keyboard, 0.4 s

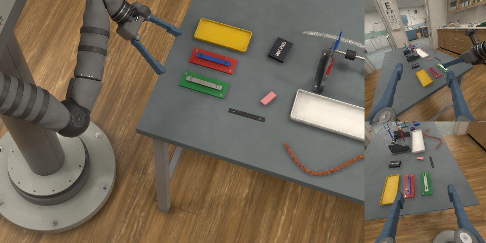R -28 1341 936, 71 66 -25, -33 0 -94, 124. L -57 1214 1200, 70 24 -67, -71 33 -62, 124. Camera 2265, 1 88 47, 100 -1 0

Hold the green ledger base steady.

R> a5 r6 w3
